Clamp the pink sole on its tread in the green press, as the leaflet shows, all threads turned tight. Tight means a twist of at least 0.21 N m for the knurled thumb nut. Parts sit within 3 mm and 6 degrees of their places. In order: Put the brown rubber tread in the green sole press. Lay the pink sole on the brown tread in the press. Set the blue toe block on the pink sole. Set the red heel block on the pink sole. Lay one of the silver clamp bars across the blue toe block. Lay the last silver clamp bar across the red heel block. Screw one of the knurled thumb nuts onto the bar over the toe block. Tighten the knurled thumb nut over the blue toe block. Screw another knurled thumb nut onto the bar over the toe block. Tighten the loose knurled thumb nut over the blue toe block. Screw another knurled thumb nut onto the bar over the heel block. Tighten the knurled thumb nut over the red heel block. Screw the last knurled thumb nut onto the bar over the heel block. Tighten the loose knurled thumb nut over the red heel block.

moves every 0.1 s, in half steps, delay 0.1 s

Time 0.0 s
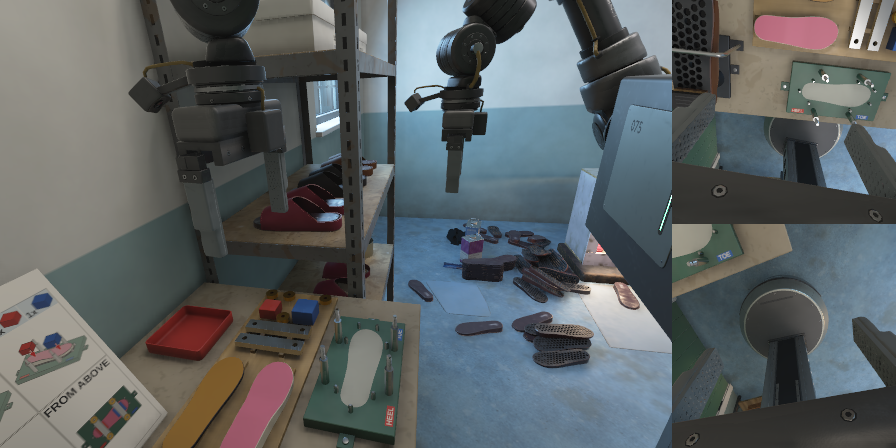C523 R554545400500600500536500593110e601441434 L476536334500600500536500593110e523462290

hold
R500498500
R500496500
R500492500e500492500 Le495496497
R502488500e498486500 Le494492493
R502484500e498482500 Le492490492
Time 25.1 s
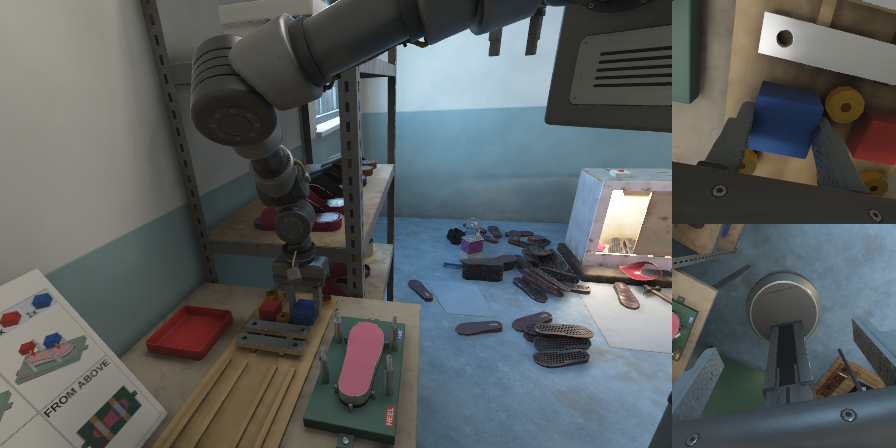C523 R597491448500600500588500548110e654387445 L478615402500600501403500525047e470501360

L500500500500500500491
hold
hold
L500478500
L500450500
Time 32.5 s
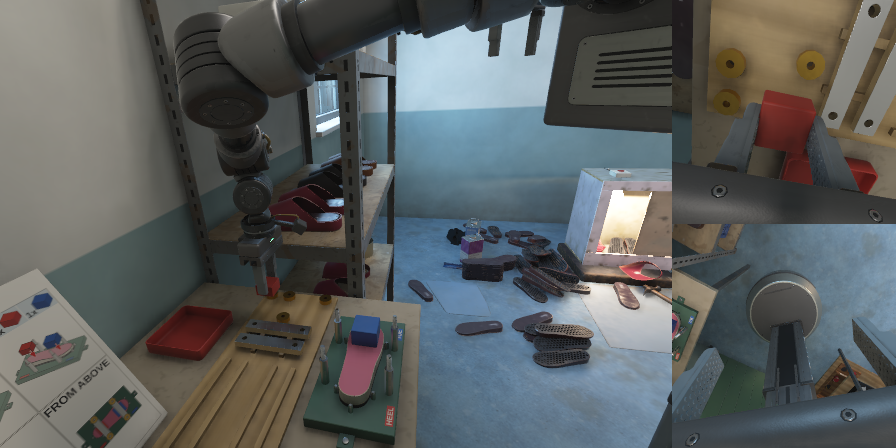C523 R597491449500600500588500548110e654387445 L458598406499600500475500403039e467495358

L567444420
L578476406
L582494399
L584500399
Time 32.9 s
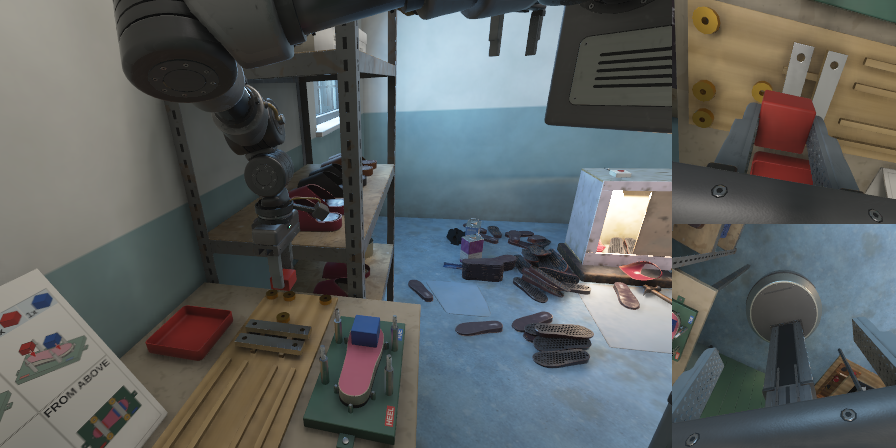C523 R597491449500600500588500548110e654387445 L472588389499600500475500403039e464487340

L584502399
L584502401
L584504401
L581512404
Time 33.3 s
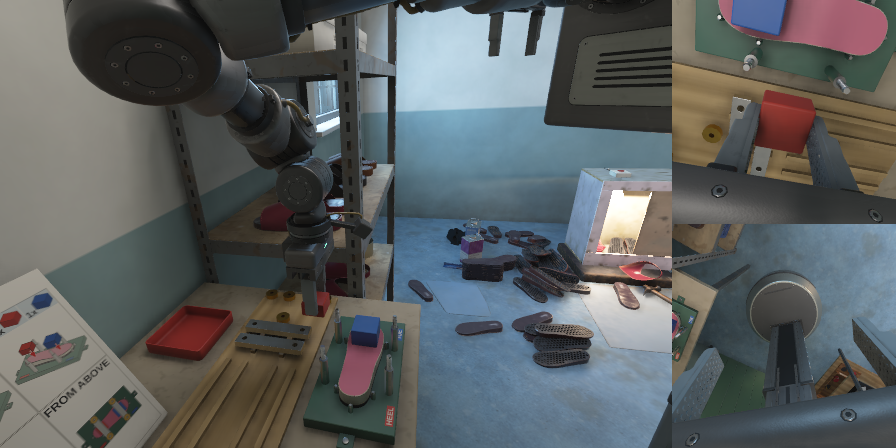C523 R597491449500600500588500548110e655387445 L490588368500600500475500403039e465486324

L567540420e510510465
L549568440e507526488
L527570467e505532503
L511556487e504530509
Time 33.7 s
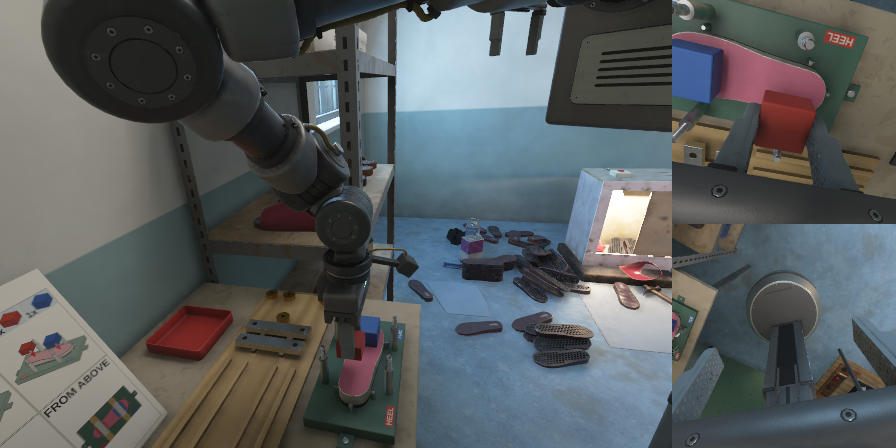C523 R597491448500600500588500548110e654387445 L502598352500600500475500403039e467489316

L502530500e502516508
Le500504502
hold
hold
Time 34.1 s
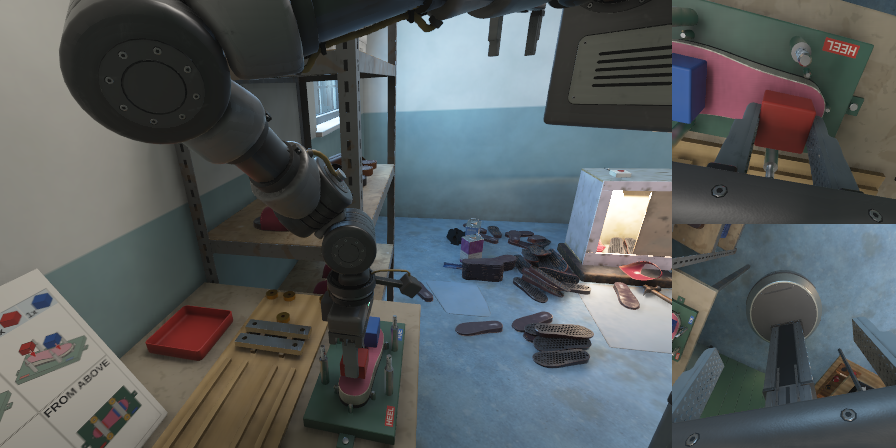C523 R597491449500600500588500548110e654387445 L503604352500600500475500403039e468493318

L500508500
L500518500
L500520500
L500516500
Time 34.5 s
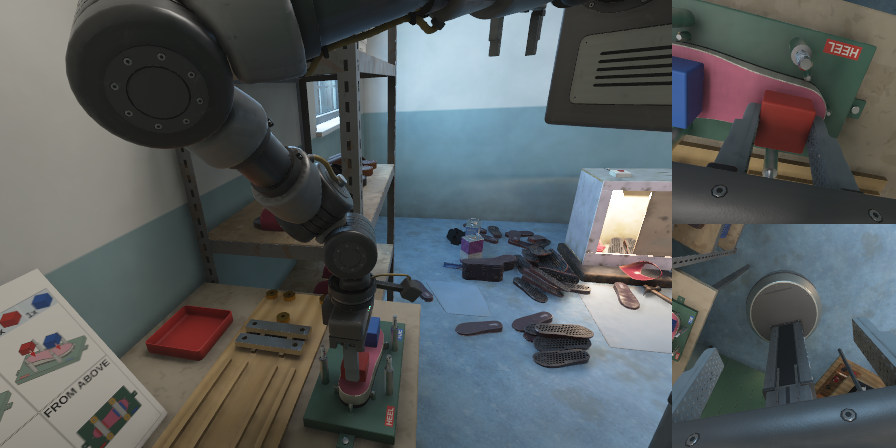C523 R597491449500600500588500548110e654387445 L503606351500600500475500403039e468494318

L500510500
hold
hold
hold
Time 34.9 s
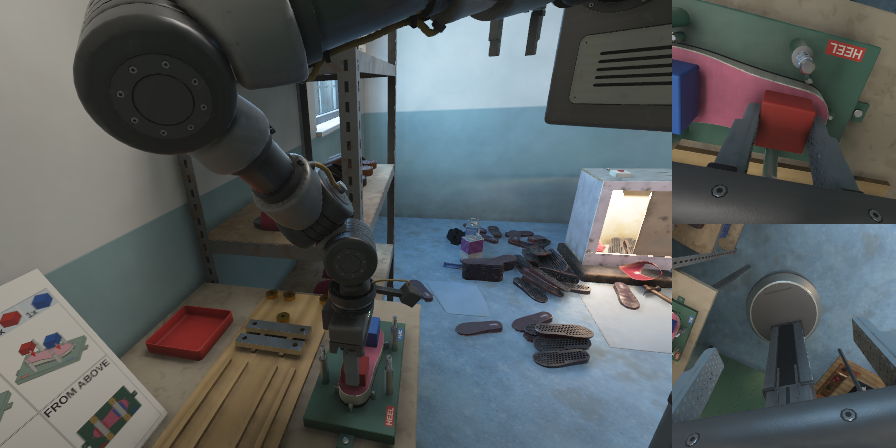C523 R597491449500600500588500548110e654387445 L503608351500600500475500403039e468495319

L500500502502500500512
hold
hold
hold
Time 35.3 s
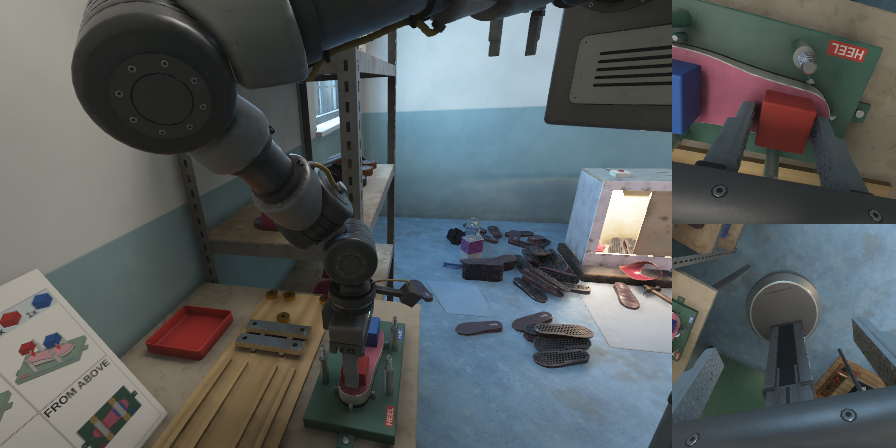C523 R597491449500600500588500548110e654387445 L503608352500600501475501403051e468495319

L501496498
L501480498
L498460500
L486436510
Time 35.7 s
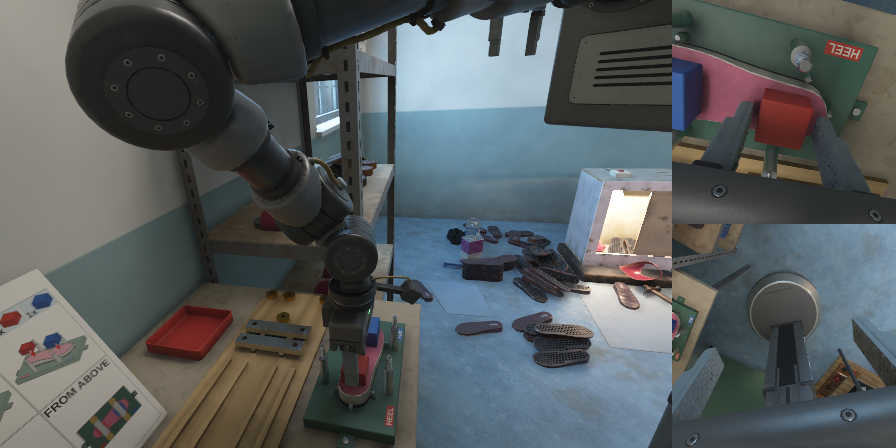C523 R597491449500600500588500548110e654387445 L503605351500600501475501403051e468494318

L470424520500500500481
L442444539
L415476554
L402500563
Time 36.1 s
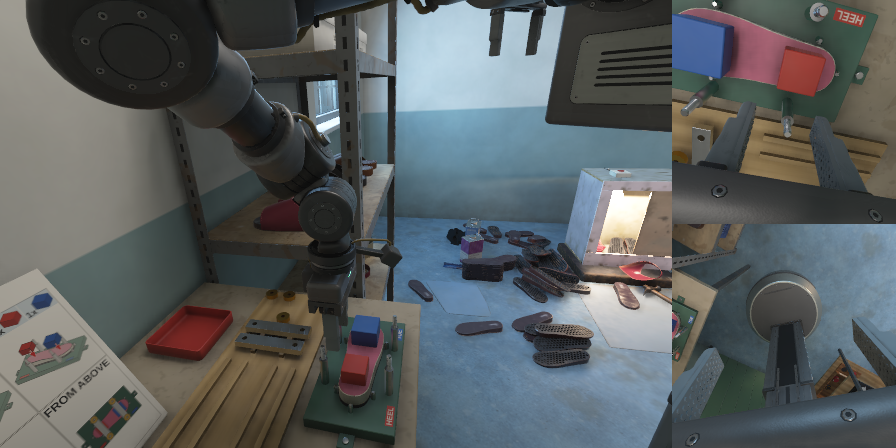C523 R597491448500600500588500548110e654387445 L494593357500600501475501403040e467486314

L399508564e490500544
L400512564
L402512562
L413522557
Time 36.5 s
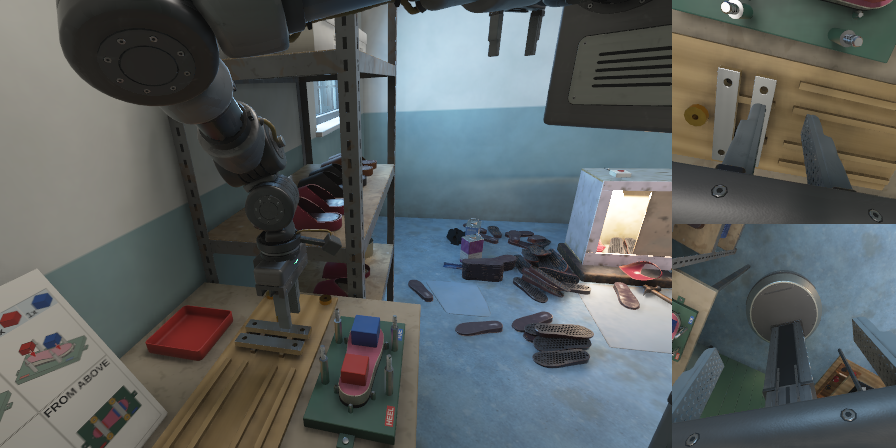C523 R596491449500600500588500548110e654387445 L473595371501600500475501403032e465486322

L426534549
L454542530
L478540512
L496526501
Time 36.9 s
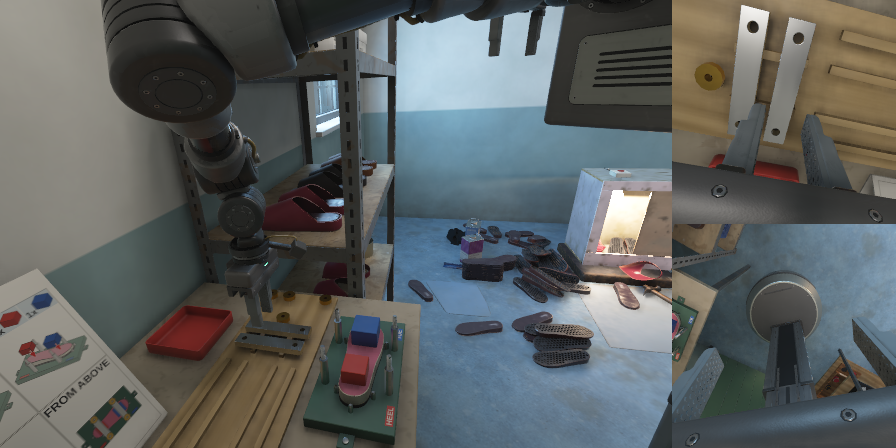C523 R597491449500600500588500548110e654387444 L460602379501600500475500403032e465490333

hold
hold
hold
L500516500
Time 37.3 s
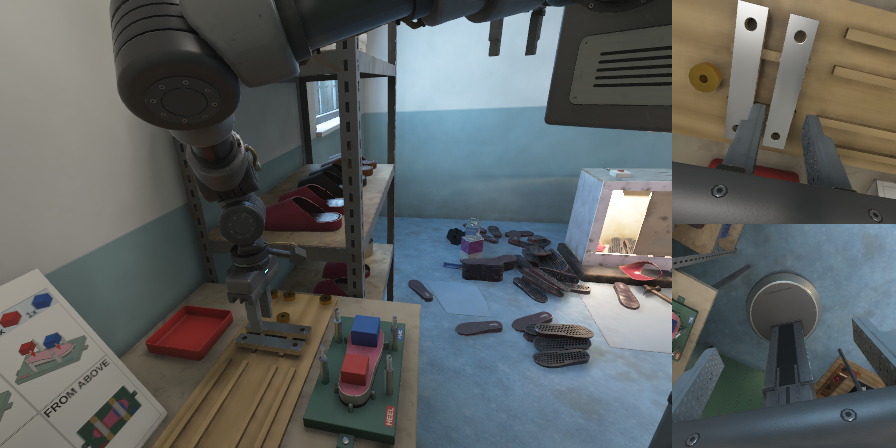C523 R597491448500600500588500548110e654387445 L460604379500600501475501403032e465492334

L500532500
L500540498
L500540498
L501532498
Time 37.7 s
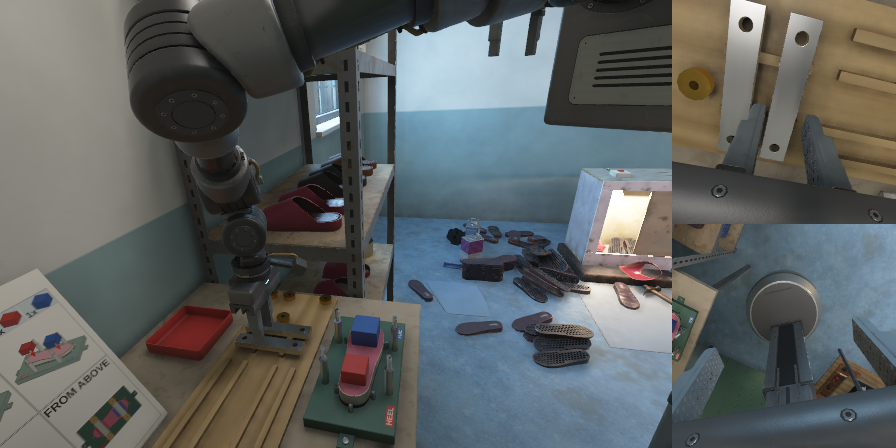C523 R597491449500600500588500548110e654387445 L460611379501600500475501403032e466495336

L502522500
L500518500500498502500
L500518500500498502484
L500512500
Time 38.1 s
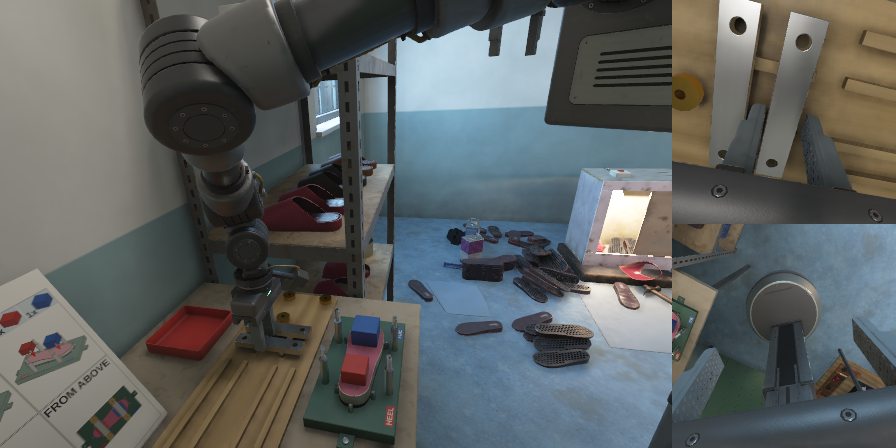C523 R597491449500600500588500548110e654387445 L460616379500600501476501403032e467499338

L500504502
hold
hold
hold
hold
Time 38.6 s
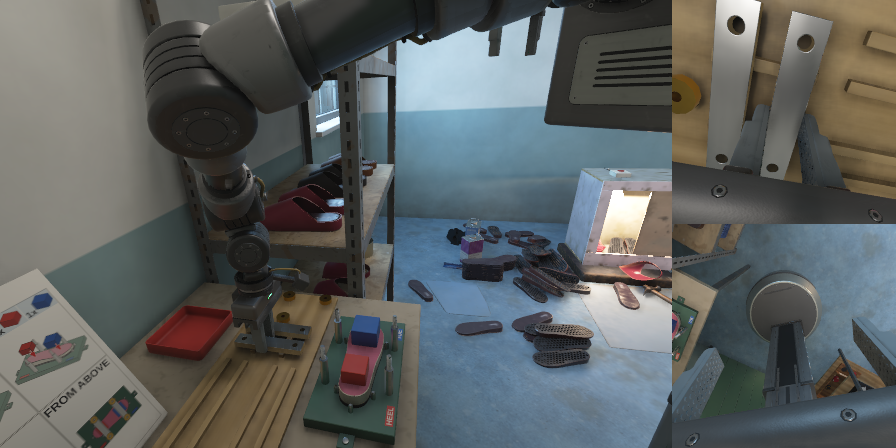C523 R597491449500600500588500548110e654387445 L460617379500600501476501403025e467500339

hold
L500480500e494484500
L502458500
L504424499
L514400499
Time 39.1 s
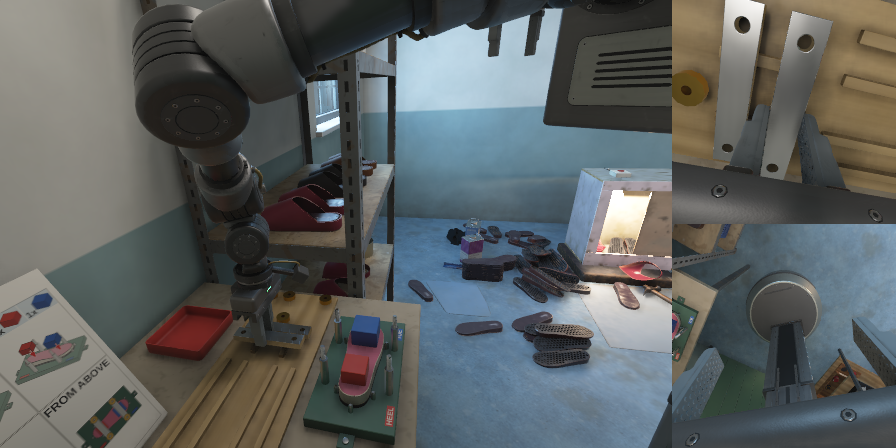C523 R596491449500600500588500548110e655387444 L460611379499600501476500403025e466497338

L540398496
L571414495
L598446494498502499500
L612474495
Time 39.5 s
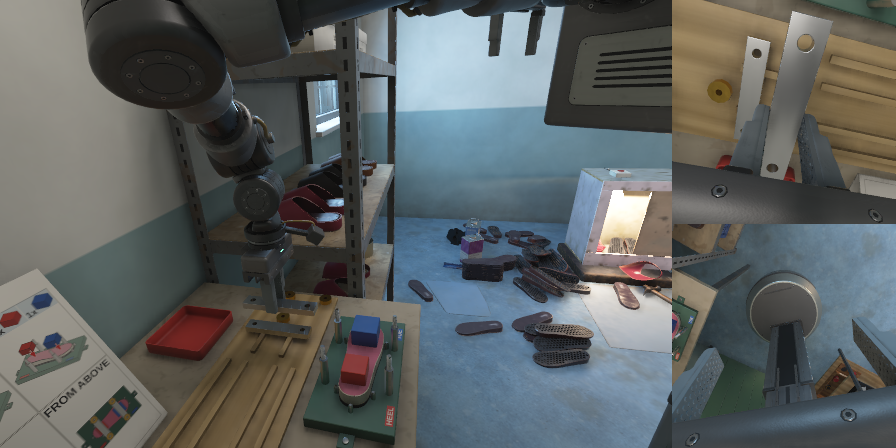C523 R597491448500600500588500548110e654387444 L470592378499600501476501403025e464487329

L620492493e501512520
L622498492e500518533
L617502491e503528545
L605504492e507534552
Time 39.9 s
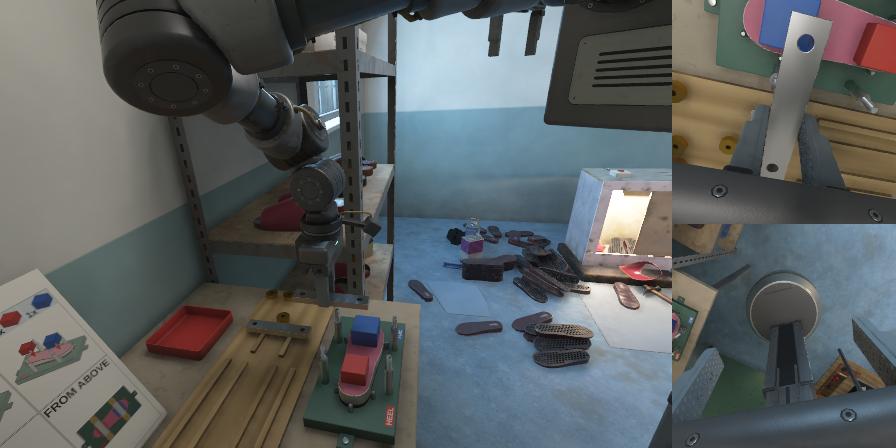C523 R596491449500600500588500548110e654387445 L495591377499600500475500403025e464489332

L571516497e506530542
L534528498
L510520500
hold
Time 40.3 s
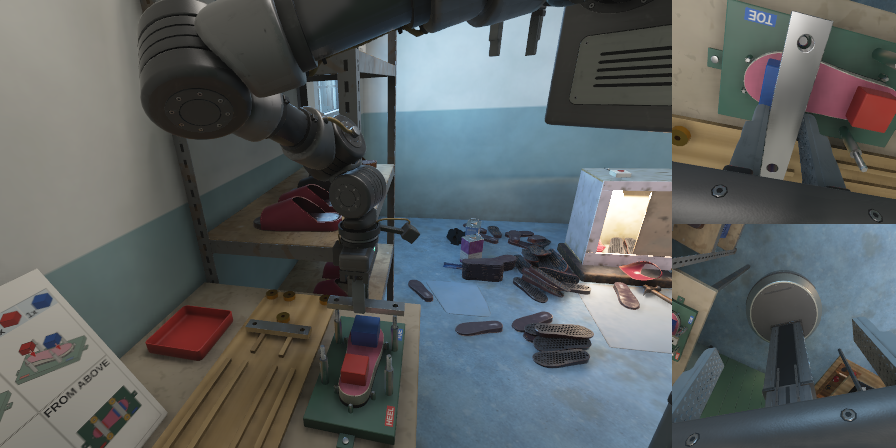C523 R597491449500600500588500548110e654387445 L508595376500600500475500403025e466495341

hold
L500498500
hold
L500500500
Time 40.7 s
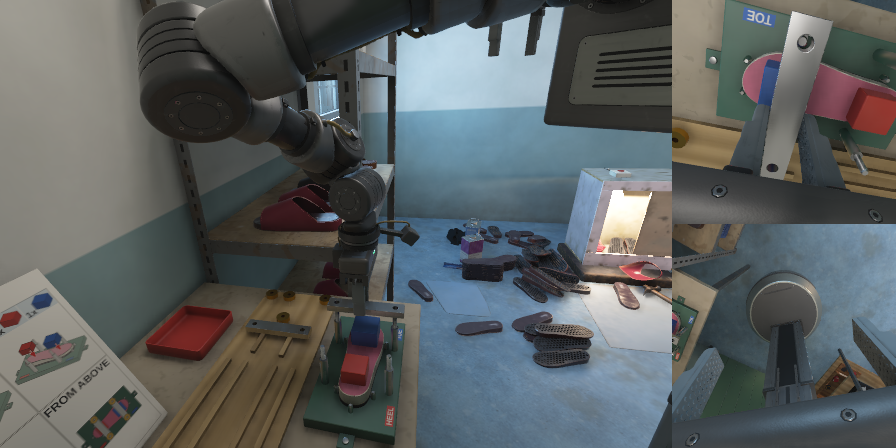C523 R596491448500600500588500548110e654387445 L507595376500600500475500403025e466496341

L498502500
L498506500
L500510500
L502518500
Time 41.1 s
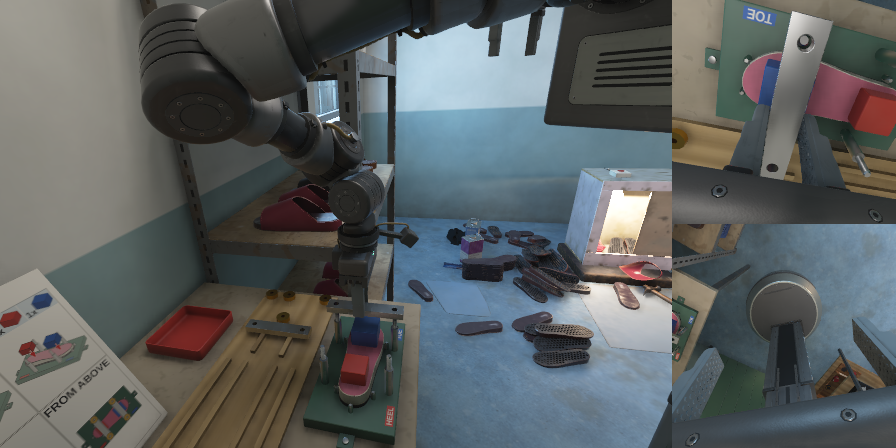C523 R596491449500600500588500548110e654387445 L507596376500600500475500403025e466496341

L502524500
L500526500
L500522498
L500514498
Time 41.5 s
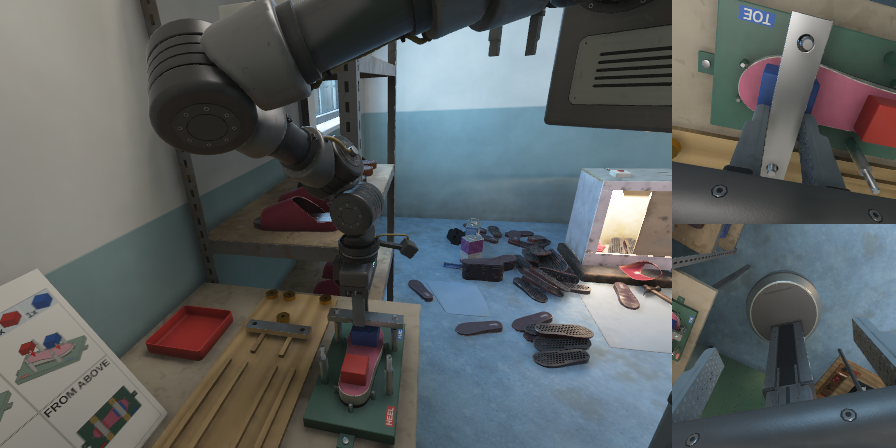C523 R597491449500600500588500548110e654387445 L507602376500600500475500403025e467499341

hold
hold
hold
L500500500500502500510
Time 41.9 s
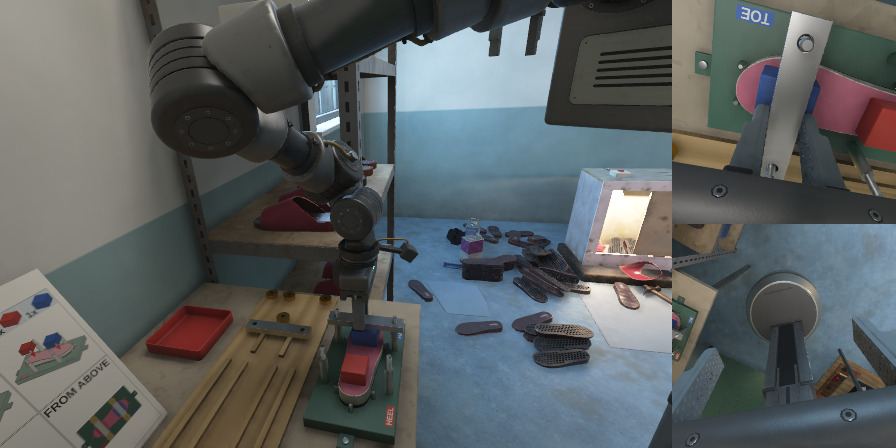C523 R597491449500600500588500548110e654387445 L507603376500600500475500403025e467500341

hold
hold
hold
L502496500
L502478500
